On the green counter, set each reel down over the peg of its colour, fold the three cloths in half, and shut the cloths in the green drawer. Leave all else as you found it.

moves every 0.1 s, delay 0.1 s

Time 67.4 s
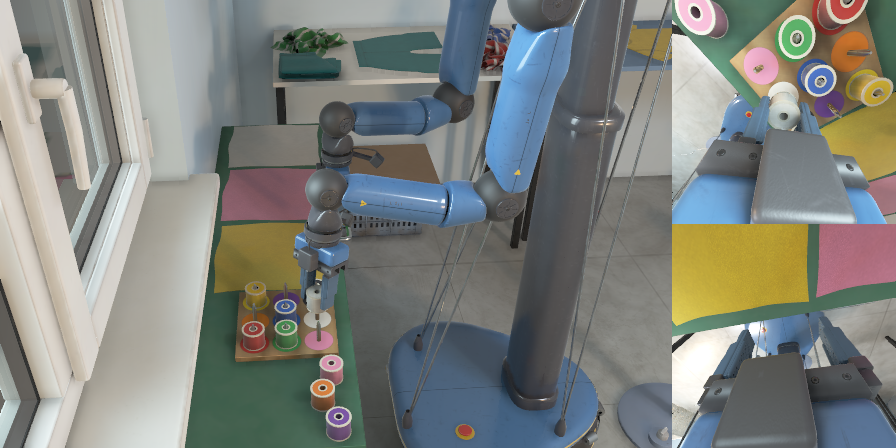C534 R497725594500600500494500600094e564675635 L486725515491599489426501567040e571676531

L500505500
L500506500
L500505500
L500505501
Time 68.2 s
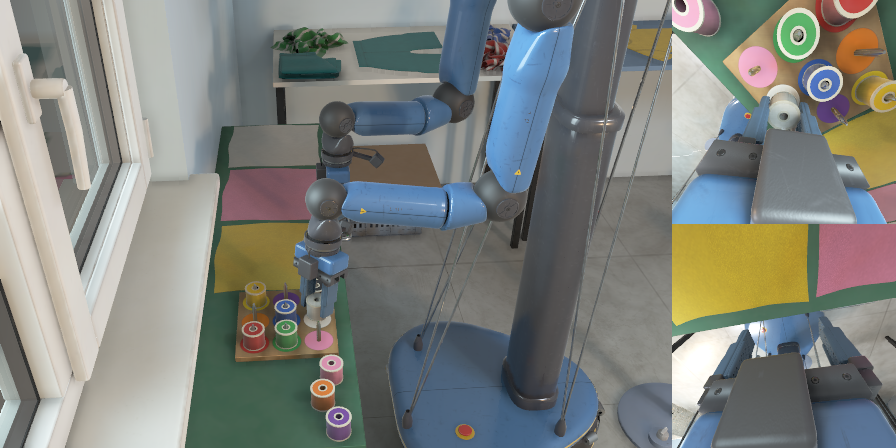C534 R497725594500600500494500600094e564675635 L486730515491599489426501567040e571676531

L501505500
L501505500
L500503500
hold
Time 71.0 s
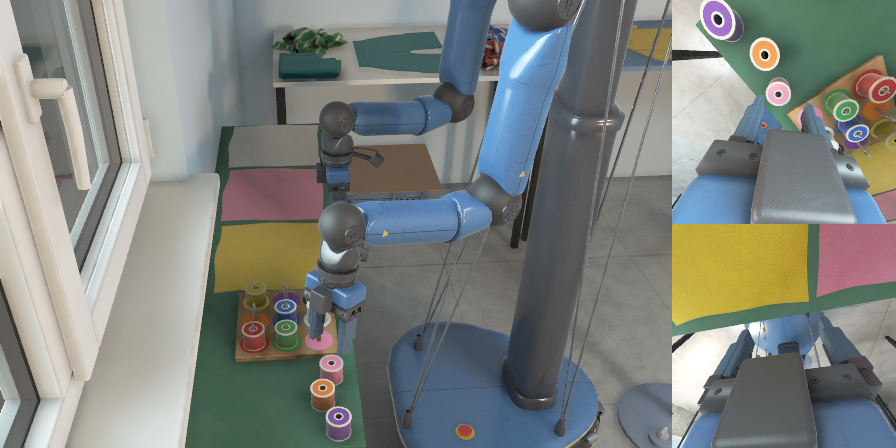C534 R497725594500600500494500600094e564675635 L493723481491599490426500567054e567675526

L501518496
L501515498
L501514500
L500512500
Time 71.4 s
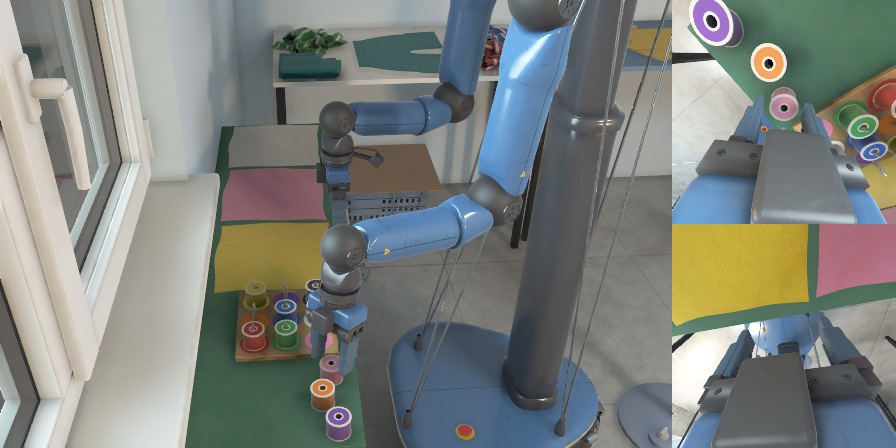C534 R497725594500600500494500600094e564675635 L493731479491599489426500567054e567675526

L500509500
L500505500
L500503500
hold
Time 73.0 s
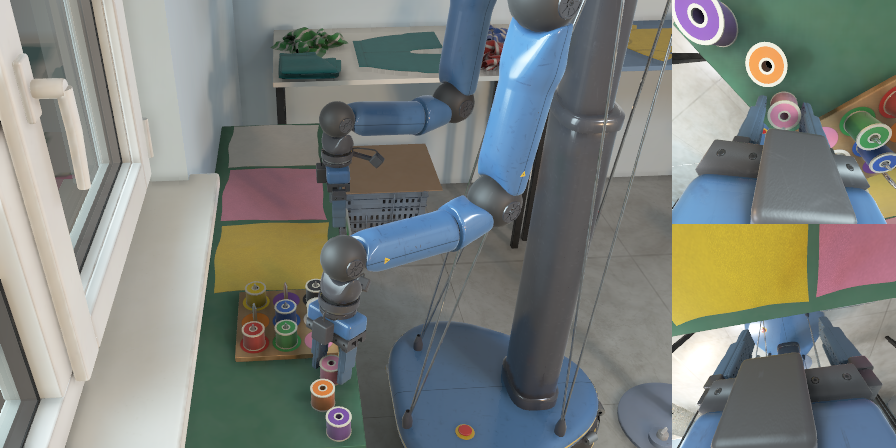C534 R497725594500600500494500600094e564675635 L493735479491599489426501567048e567675526

L500500500500500500497
hold
L500500500500500500497
hold
L501500500500500500497
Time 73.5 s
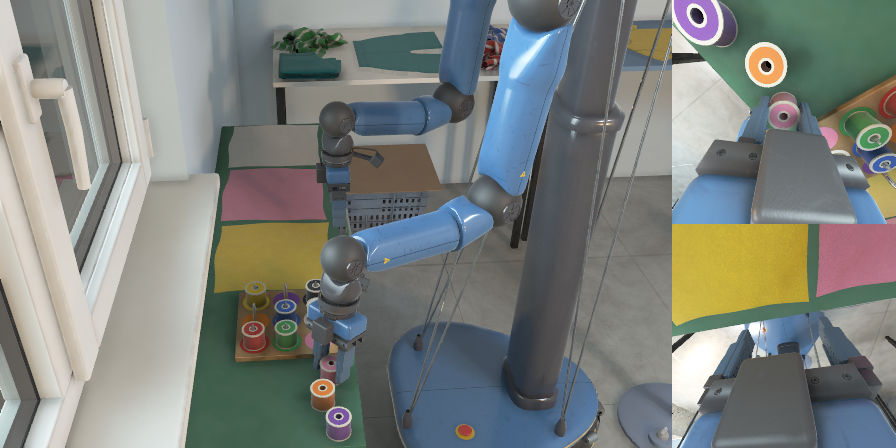C534 R497725594500600500494500600094e564675635 L493735479491599489426500567041e567675526

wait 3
L500500500500500500497
hold
hold
L500494500
L500488501
L500480501
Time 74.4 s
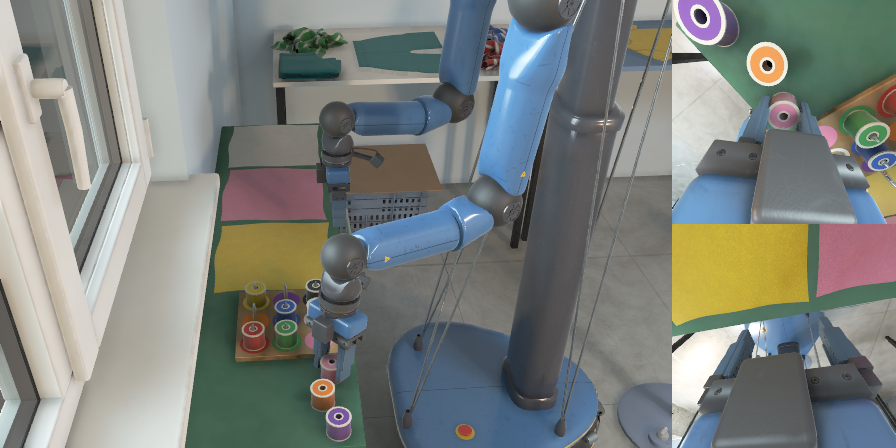C534 R497725594500600500494500600094e564675635 L493733479491599489426500567041e567675526

L500474501
L499469502
L498468506
L496476515
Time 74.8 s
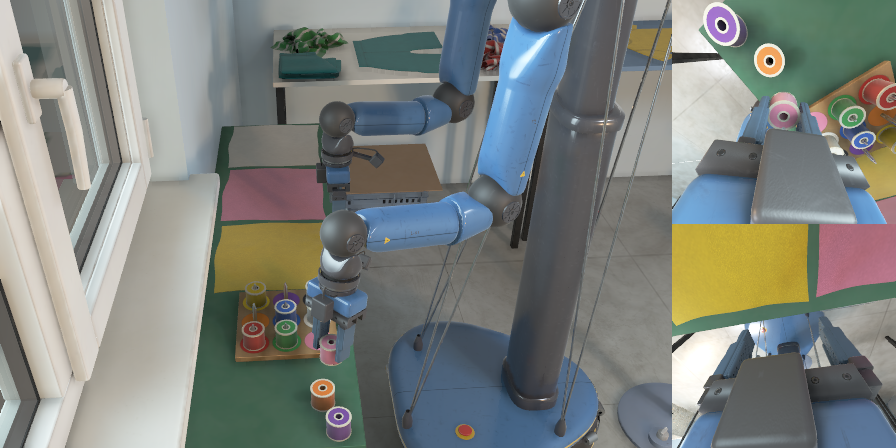C534 R497725594500600500494500600094e564675635 L493720480491599489426500567041e567675526

L493486525
L491494531
L490499533
L492502529
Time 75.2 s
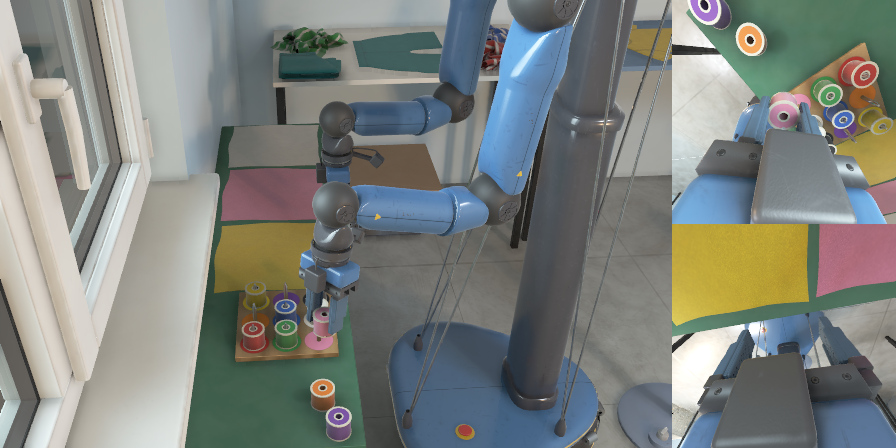C534 R497725594500600500494500600094e564675635 L490716491491599489426501567041e567675527

L494504521
L496505513
L498505507
L500503503
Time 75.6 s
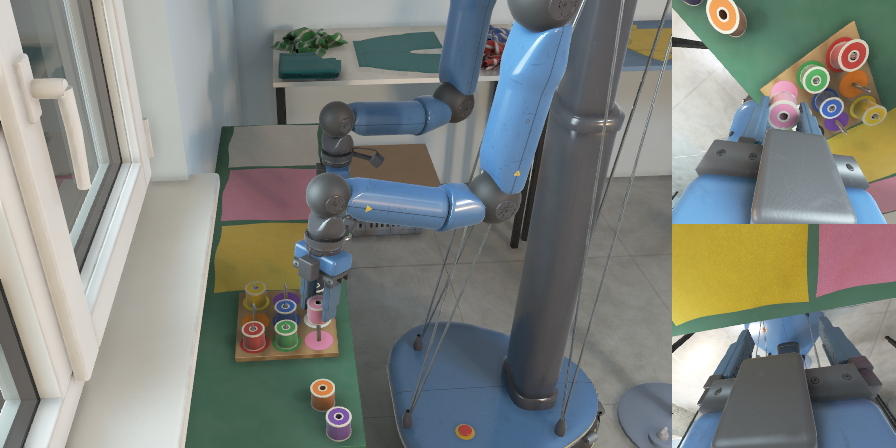C534 R497725594500600500494500600094e564675635 L487718500491599489425501567041e568675529

hold
hold
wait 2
L500501500
L500503501
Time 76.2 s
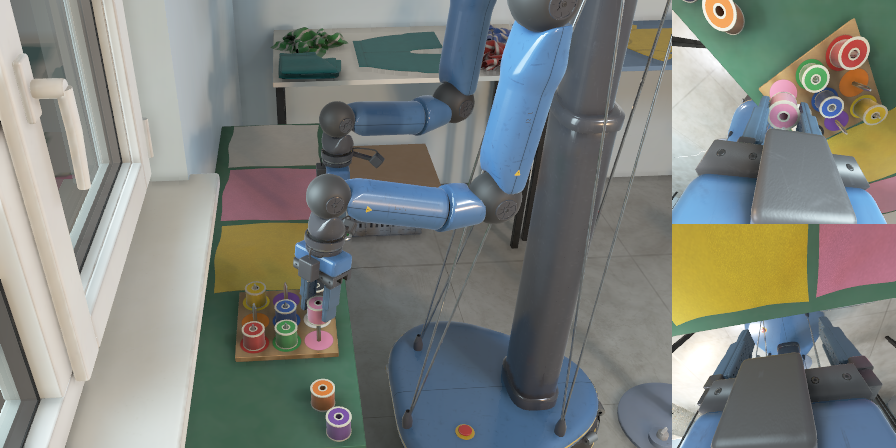C534 R497725594500600500494500600094e564675635 L487719500491599489426500567041e568675529

L500505501
L500505501
L500505500
L500505500
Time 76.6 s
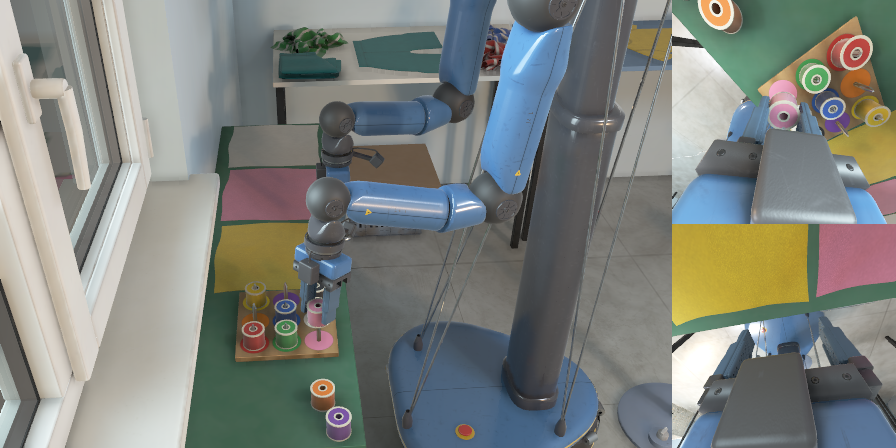C534 R497725594500600500494500600094e564675635 L487721500491599489426501567041e568675529

L500505500
L500505500
L500505500
L500506500
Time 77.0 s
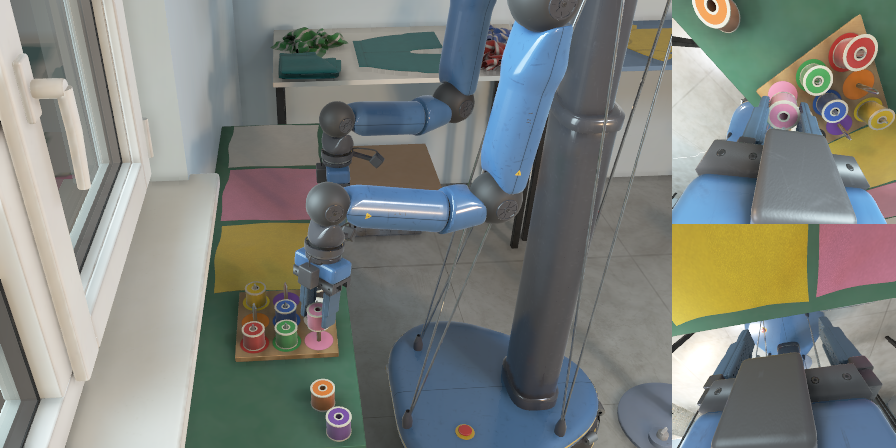C534 R497725594500600500494500600094e564675635 L487723500491599489426501567041e568675529

L500506500
L500505500
L500505500
L500505500
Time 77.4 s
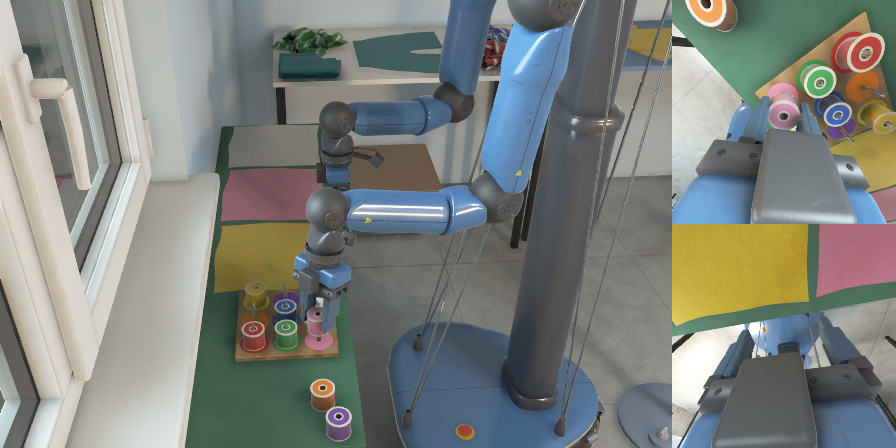C534 R497725594500600500494500600094e564675635 L487726500491599489426501567041e569675529

L501505500
L501505500
L500505500
L500505500
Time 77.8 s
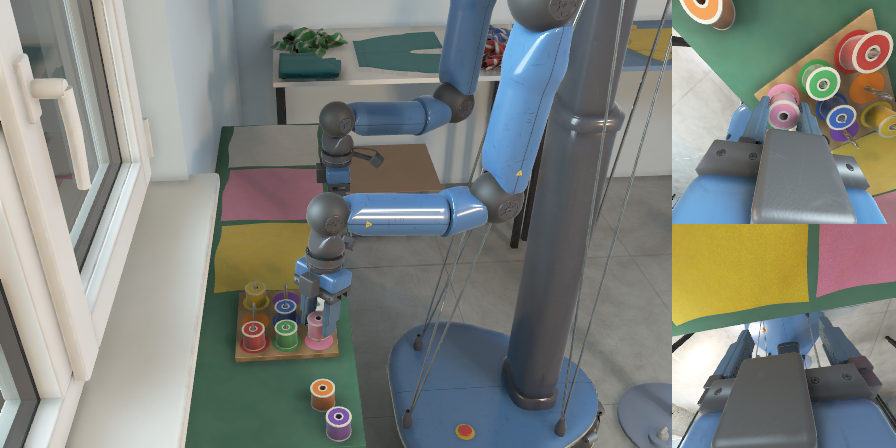C534 R497725594500600500494500600094e564675635 L487728500491599489426501567041e569675529

L500505500
L500505500
L500505500
L500505500
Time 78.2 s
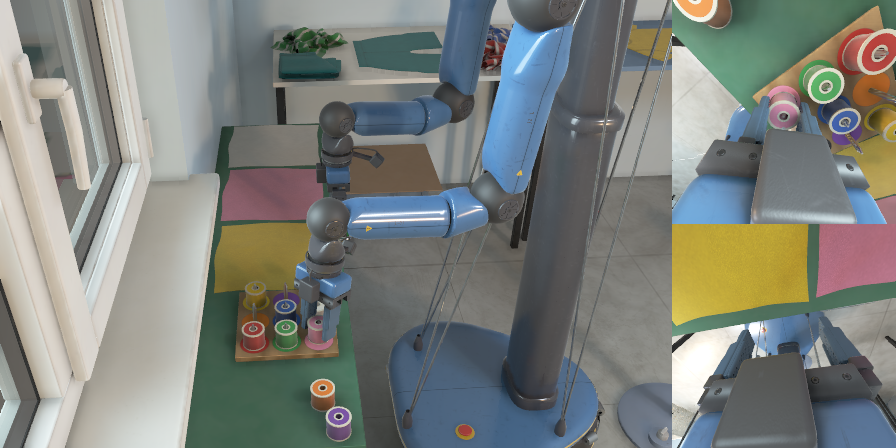C534 R497725594500600500494500600094e564675635 L487731500491599489426501567041e569675529

L500505500
hold
hold
L500501500500500500513
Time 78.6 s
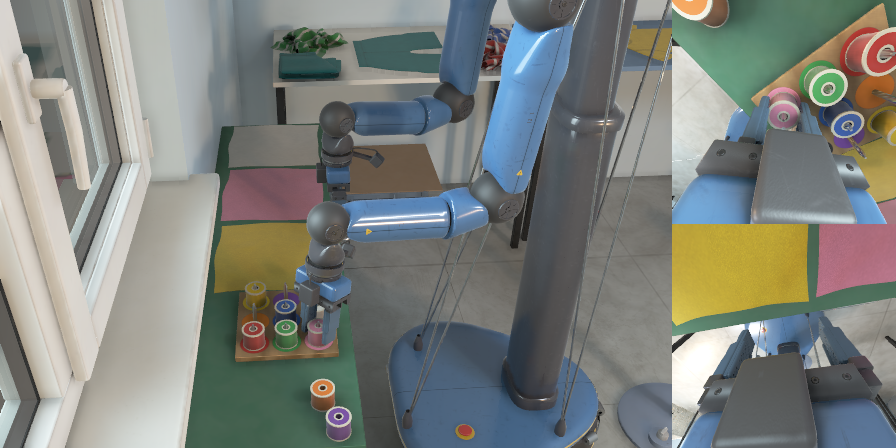C534 R497725594500600500494500600094e564675635 L487732500491599489426501567041e569675529

hold
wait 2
L500500500
hold
hold
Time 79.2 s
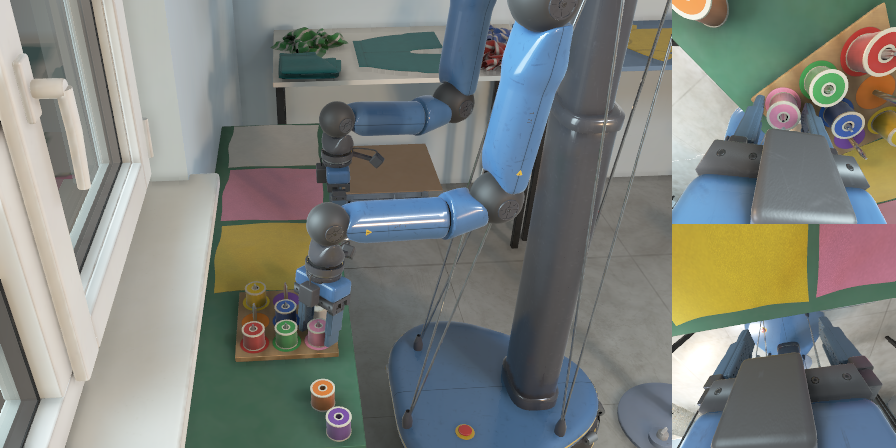C534 R497725594500600500494500600094e564676635 L487733500491599489426501567054e569675529

hold
L500494500
L500487500
L500479498
L500473495
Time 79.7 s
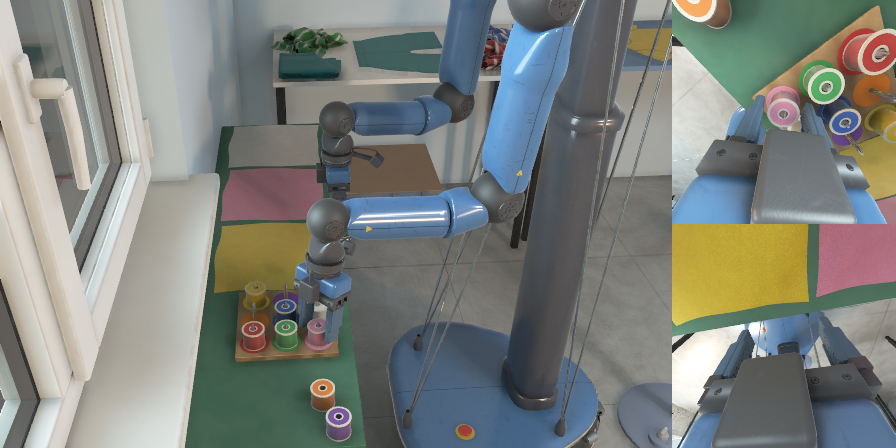C534 R497725594500600500494500600094e564675635 L487730500491599489426500567054e569675529

L501474487
L502479477
L502489468
L502499462
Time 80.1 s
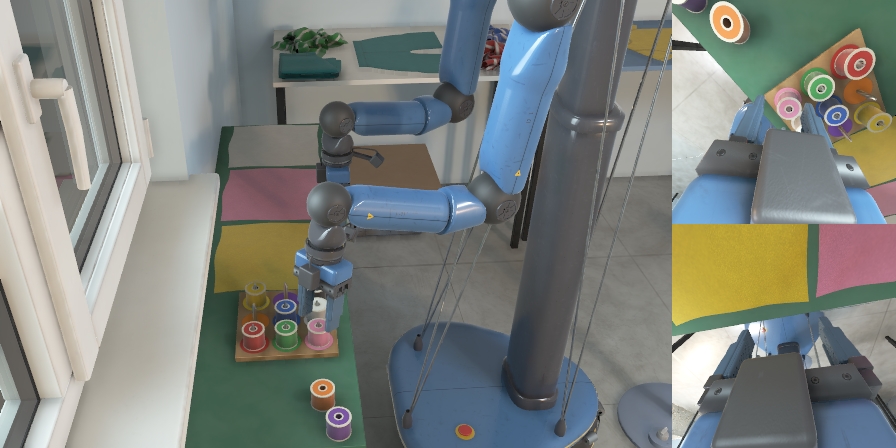C534 R497725594500600500494500600094e564675635 L488719494491599489426500567054e567675528

L503503460
L503503459
L503504461
L502505464
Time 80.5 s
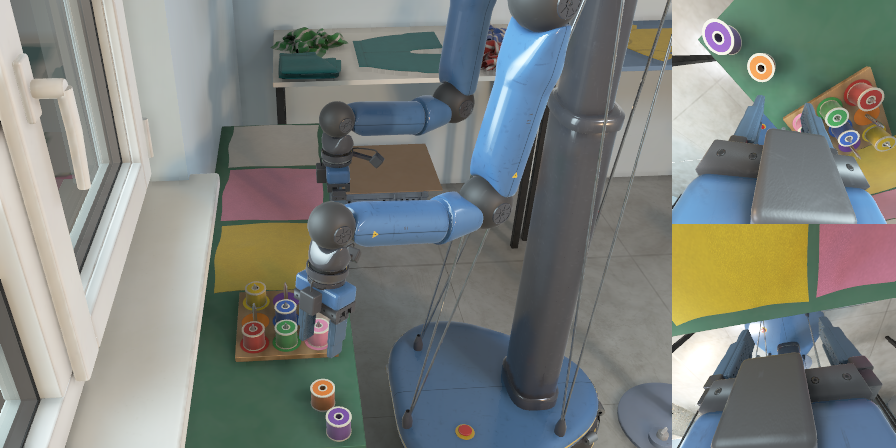C534 R497725594500600500494500600094e564675635 L489720475491599490426500567054e561674521

L502512475
L501519487
L500520494
L500518496
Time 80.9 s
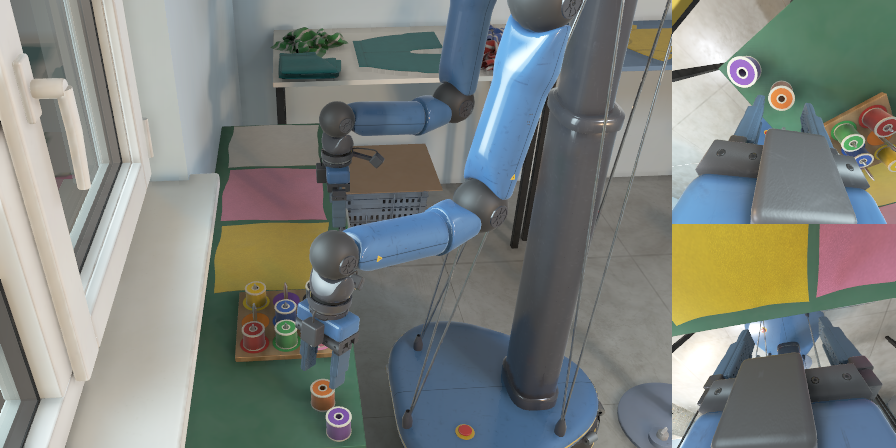C534 R497725594500600500494500600094e564675635 L489725465491599490426500567054e559673518

L500516498
L500514499
L501511500
L501508500
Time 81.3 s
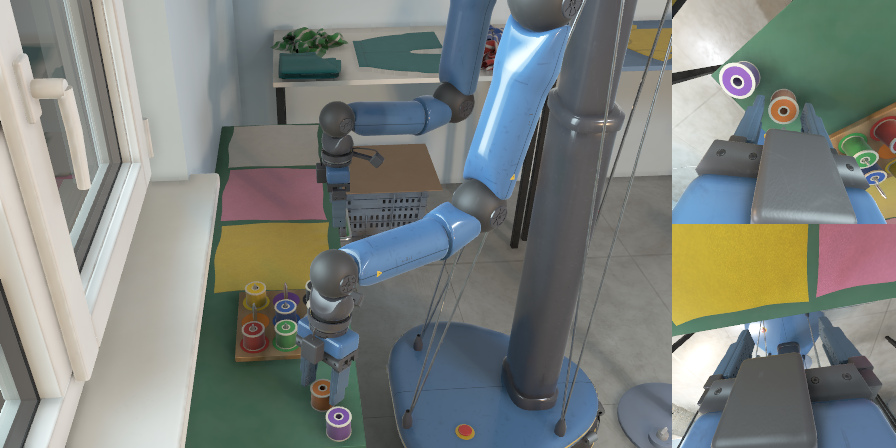C534 R497725594500600500494500600094e564675635 L489733464491599489426500567054e559673518

L500506501
L500504501
L500501500
hold
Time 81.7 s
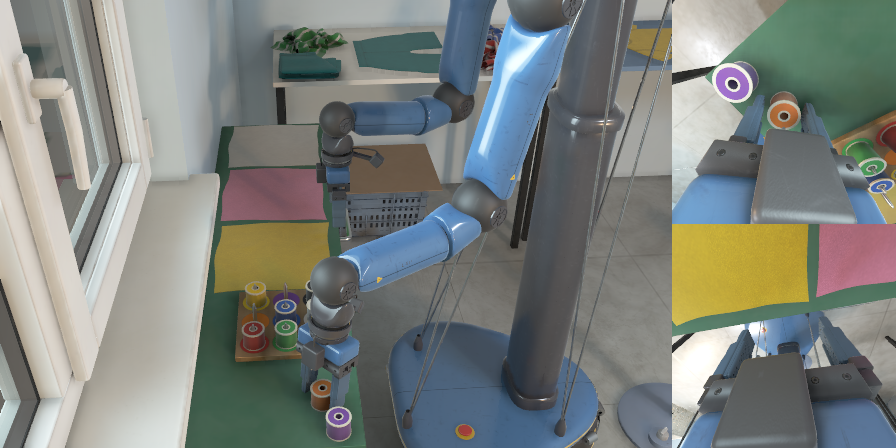C534 R497725594500600500494500600094e564675635 L490736464491599489426500567054e559673518

hold
hold
L500500500500500500497
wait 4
L500499500500500500497
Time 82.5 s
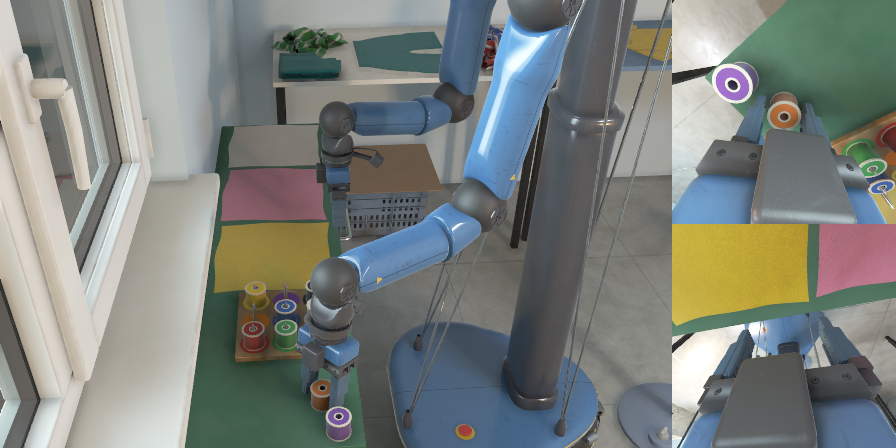C534 R497725594500600500494500600094e564675635 L489736464491599489426500567051e559673518

hold
L500500500500500500497
hold
L500500501500500500497
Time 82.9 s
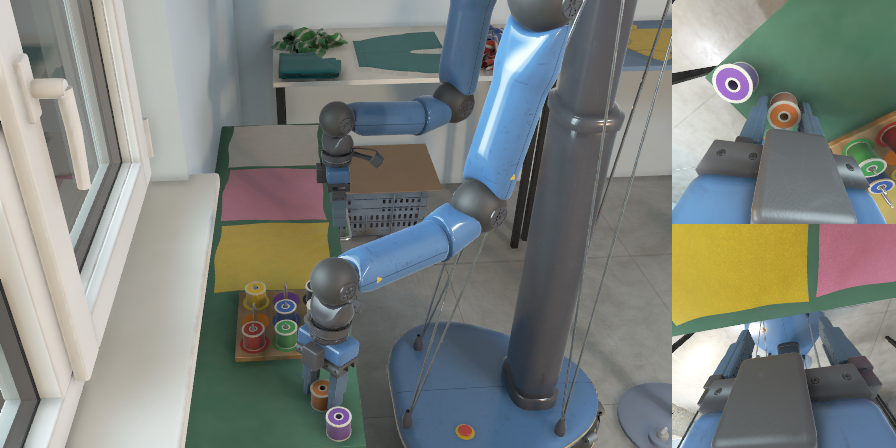C534 R497725594500600500494500600094e564675635 L489736464491599489426501567045e559673518

hold
L500499500500500500497
hold
L500500500500500500497
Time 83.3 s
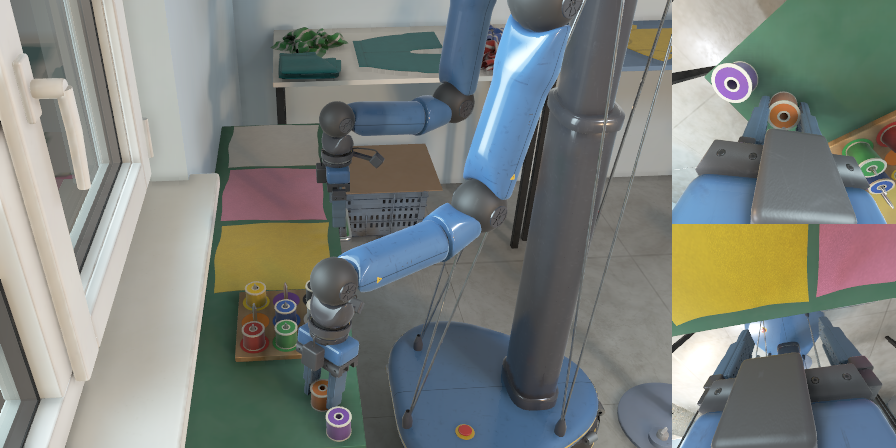C534 R497725594500600500494500600094e564675635 L489736464491599489426501567040e559673518

hold
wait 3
L501494500
L501488500
L500480500
